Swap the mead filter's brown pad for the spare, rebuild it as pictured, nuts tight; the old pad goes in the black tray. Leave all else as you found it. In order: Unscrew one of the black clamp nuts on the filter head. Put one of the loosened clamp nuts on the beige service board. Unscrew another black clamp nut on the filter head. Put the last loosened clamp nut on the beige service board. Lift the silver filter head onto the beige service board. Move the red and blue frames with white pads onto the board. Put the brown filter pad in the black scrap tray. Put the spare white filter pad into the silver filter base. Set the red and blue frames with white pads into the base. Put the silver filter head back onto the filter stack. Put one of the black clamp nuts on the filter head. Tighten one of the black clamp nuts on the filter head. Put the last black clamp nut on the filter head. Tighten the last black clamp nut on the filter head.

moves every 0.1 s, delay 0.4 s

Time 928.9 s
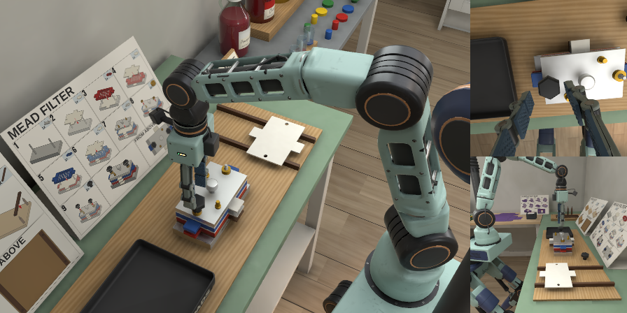C547 R481716426500600500535500594052e555619386

R500515500501501500460
R500508500501500500460
R500502500500500500460
R501500500500500500461
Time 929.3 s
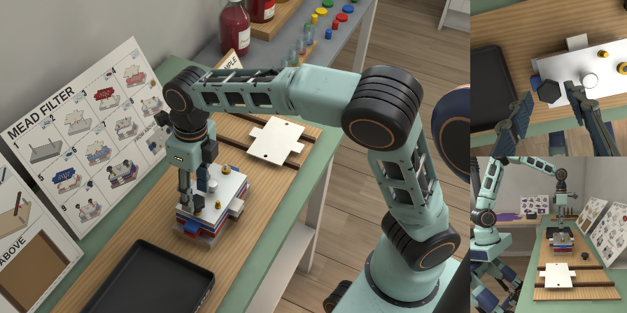C547 R481723426500600500546500589052e550622381

hold
hold
hold
hold
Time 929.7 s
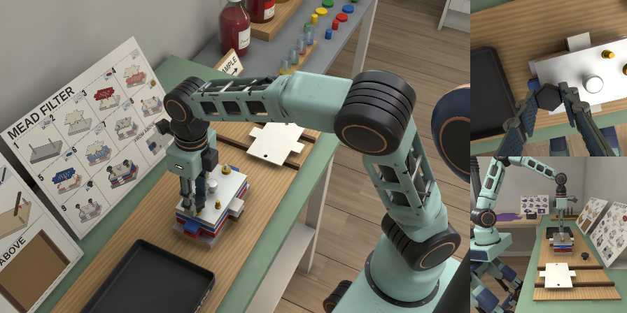C547 R481726426500600500546499589035e549622381

R500500500500476500500
R500500500500452500500
R500499500500443500500
R500499500500444500500
R500499500500444500500
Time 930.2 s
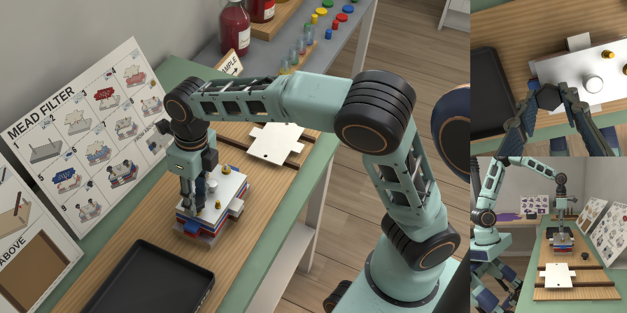C547 R481726426500600500542499591035e549622382

R500499501500443500500
R500499501500443500500
R500499501500444500500
R500499501500443500500
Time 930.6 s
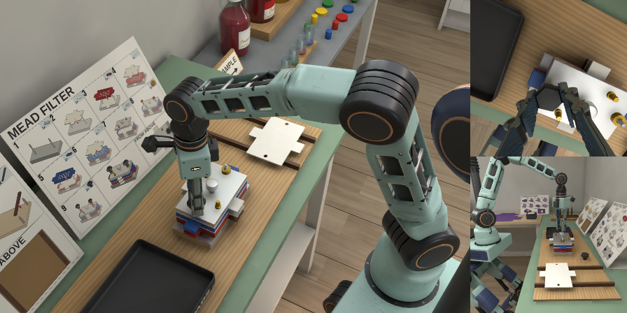C547 R481726426500600500459500591035e552621387

R500499501500443500500
R500499501500444500500
R499499501500443500500
R499499502500445500500
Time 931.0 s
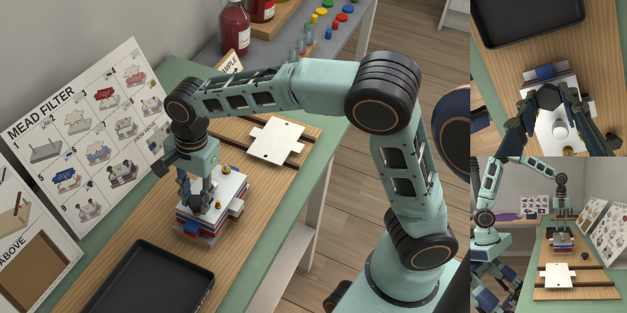C547 R481726426501600500404500528035e553620390

R499499501500443500500
R499499501500444500500
R499499501500443500500
R498499501500444500500
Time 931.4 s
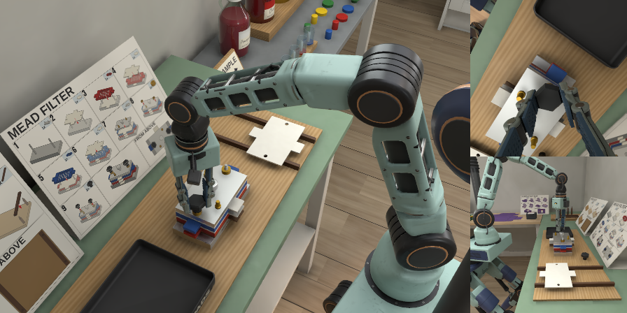C547 R482726426501600500417501445035e555619393

R498499501500444500500
R498499501500444500500e500500502
R498499500500443500500
R498499500500443500500
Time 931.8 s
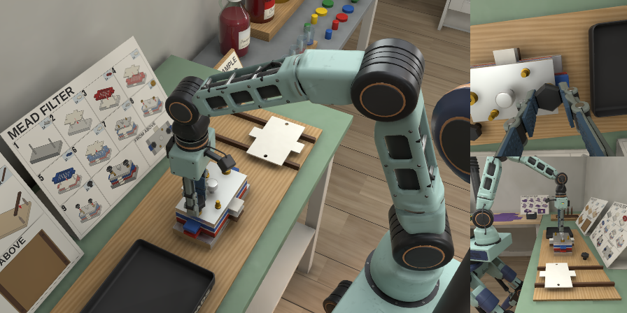C547 R482726426500600500488501401035e556619396

R499499500500444500500
R499499500500444500500
R499499500500443500500
R499499500500443500500
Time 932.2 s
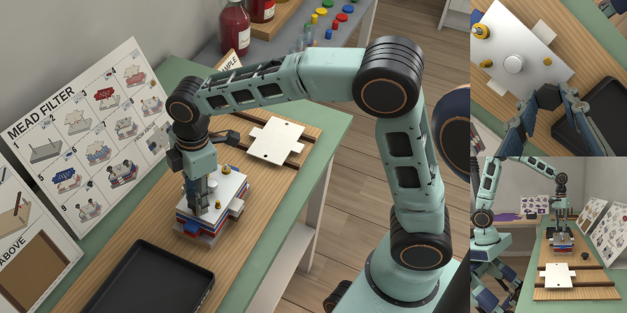C547 R482726426500600500568500426035e556619398

R499499499500444500500
R500499499500444500500
R500498500500446500500
R500499500500462500500
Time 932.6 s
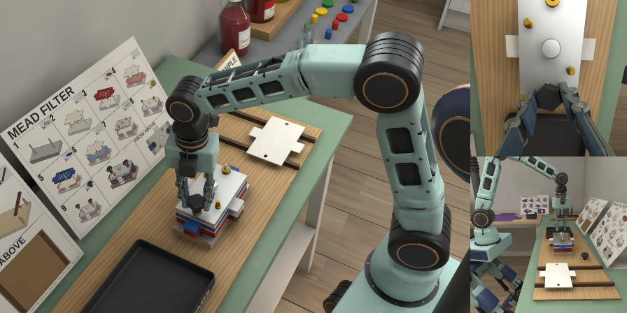C547 R481726426500600500600500504035e557619400

R500499500500478500500
R500499500500486500500
R500499500500487500500
R500499500500487500500
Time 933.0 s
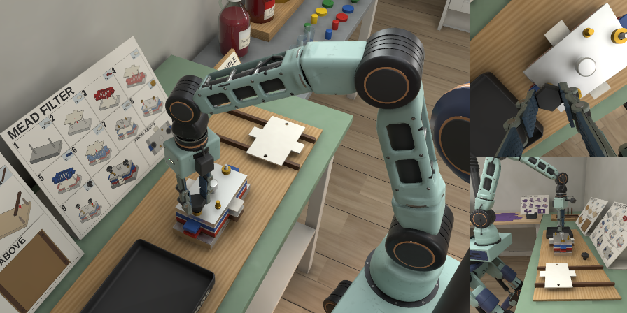C547 R481726426500600500567500574035e558619402

R501499500500487500500
R501499500500488500500e505501514
R501500500500488500500e508503527
R501499501500489500517e508504527
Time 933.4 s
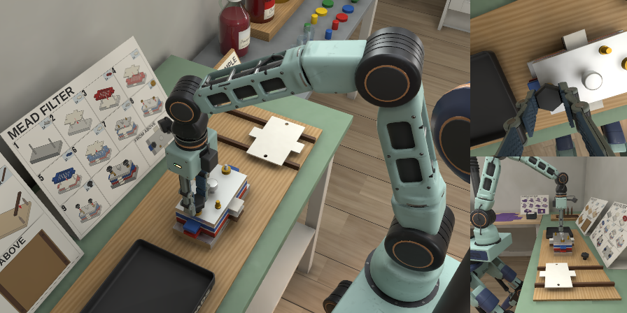C547 R481725426500600500548500588035e558619403

hold
hold
R500499499
R500500499500500500500
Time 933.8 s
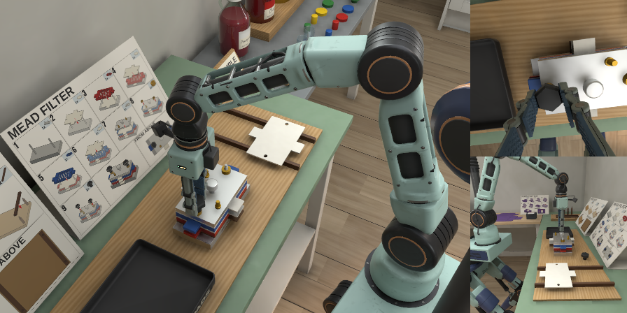C547 R481725426500600500530500595035e560620412

hold
hold
hold
R500500500500524500500
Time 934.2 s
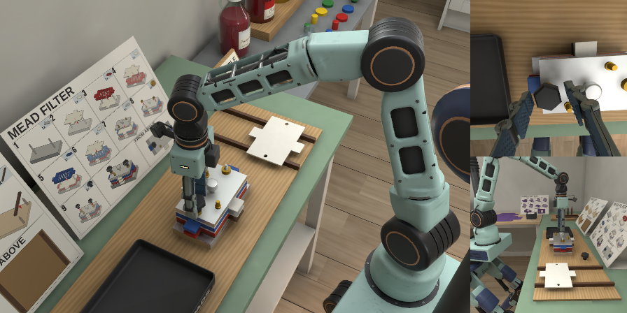C547 R481725426500600500527500596052e561620412

R500500500500548500500
R500500500500556500500
R500500500500557500500
R500500500500557500500
R500500500500557500500
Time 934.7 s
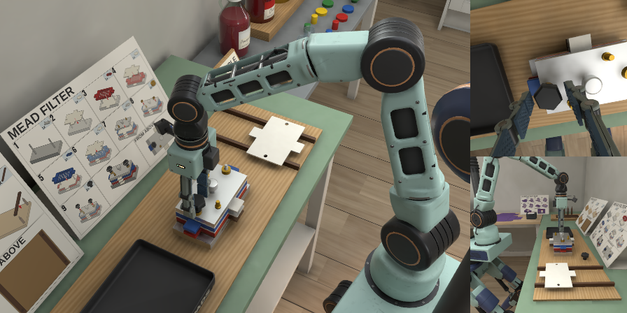C547 R481725426500600500560500580052e561620411

R500500500500557500500
R500500500500557500500
R500500500500557500500
R500500500500557500500
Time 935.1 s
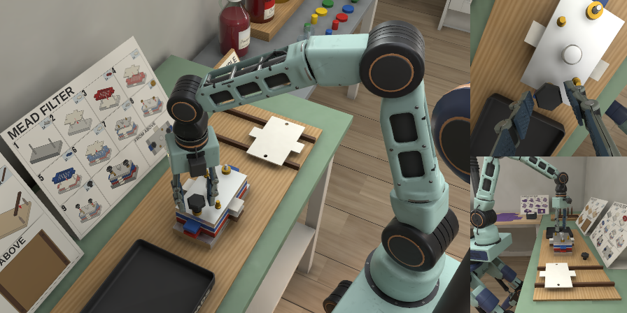C547 R481725426500600500600500506052e560619407

R500500500500556500500
R500500500500556500500
R500500500500557500500
R500500500500556500500
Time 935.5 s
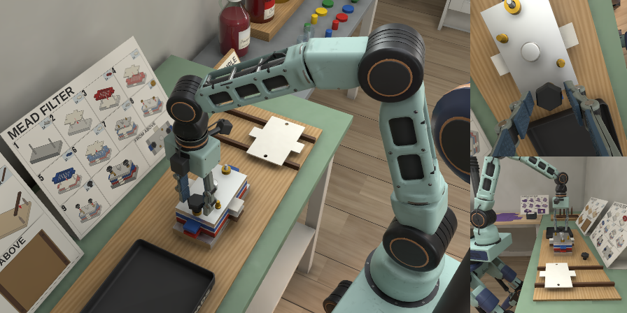C547 R481725426500600500568500427052e559619405

R500500500499557500500
R499500500500557500500
R500500500500558500500
R500500500500556500500
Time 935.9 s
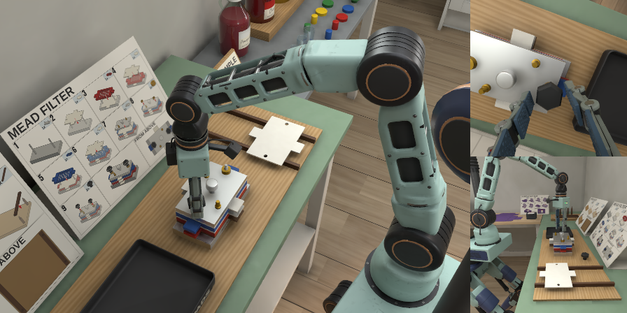C547 R481725426500600501488501401052e558619402

R500500500500558500500
R500500500500557500500
R500500500500557500500
R500500500500558500500
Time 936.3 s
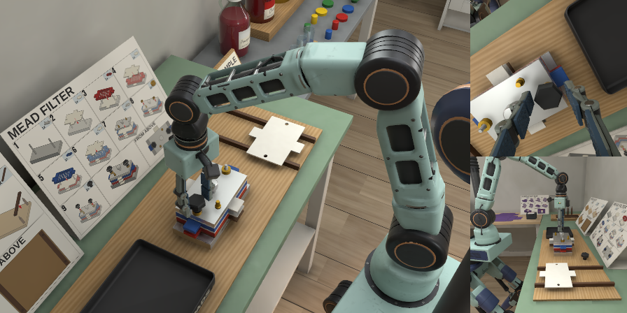C547 R481725426500600500417500445052e557619400

R500500500500557500500
R500500500500553500460
R500500500500533500460
R500500500500511500460
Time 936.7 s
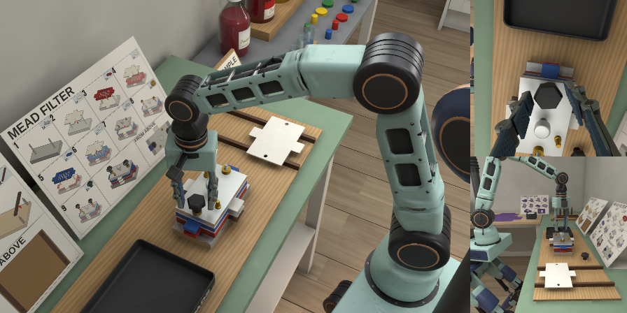C547 R481725426501600500404500529052e556619398

R500500500500501500460
R499500500500499501490
R499500500500500501490
R499500500500496500490
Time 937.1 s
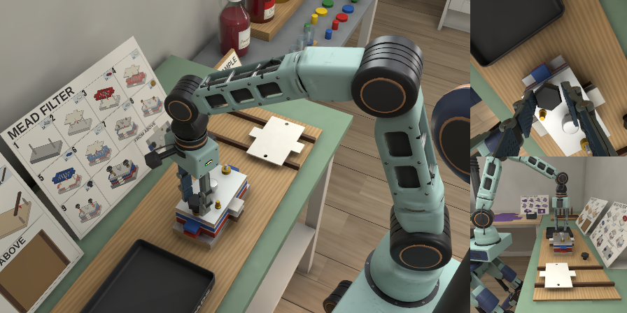C547 R481725426501600500431501572036e556619397

R500500501500475500500
R500500501500454501500
R500500501500445501500
R499500500500442501500
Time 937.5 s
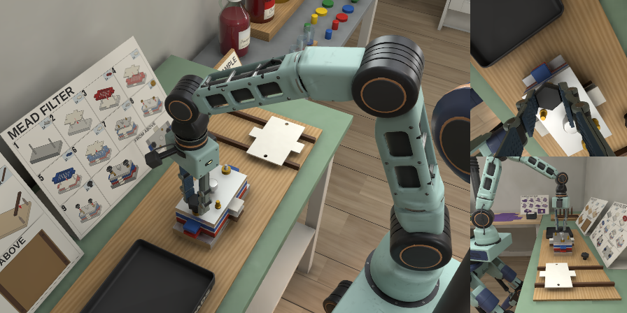C547 R481725426501600500429501571035e556619397

R499500500500443501500
R499500501500442501500
R500499501500443501500
R500499501500443501500
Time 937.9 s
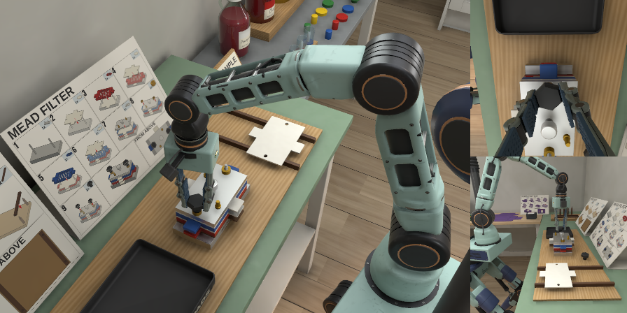C547 R481725426501600500400501501035e557619399

R500499501500443501500
R499499501500444501500
R499499501500442501500
R500499501500442500500
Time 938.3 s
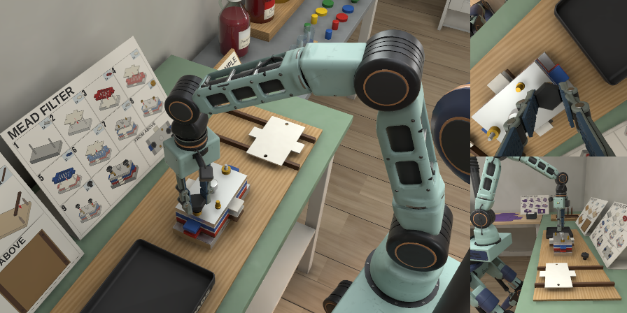C547 R481725426501600500436501423035e557619401

R500499501500443500500
R500499501500444500500
R500499501500443500500
R500499501500443500500
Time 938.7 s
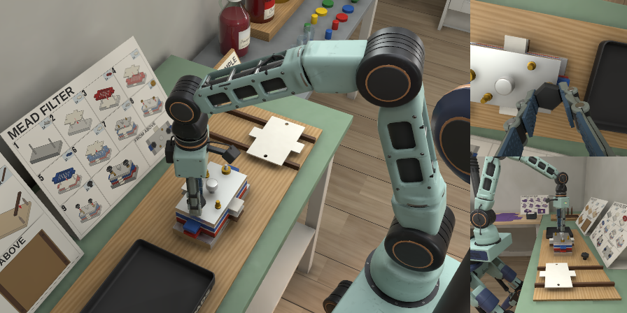C547 R481725426501600501518500402035e558619403

R500499501500443500500
R500499501500443500500
R500499501500443500500
R500499501500443500500
